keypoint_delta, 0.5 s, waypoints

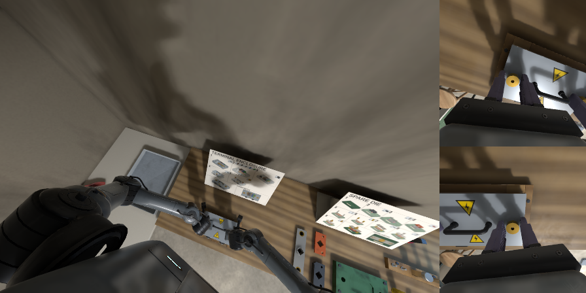R 76 967 -94, 0 100 0, 99 0 -15, 32. L -85 966 -37, 0 100 0, 99 0 -17, 32. Base. Camera 1018, 0 90 43, 100 0 0

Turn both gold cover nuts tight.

R499500500523500447474500551 L500500499481500558522501445 B500500500
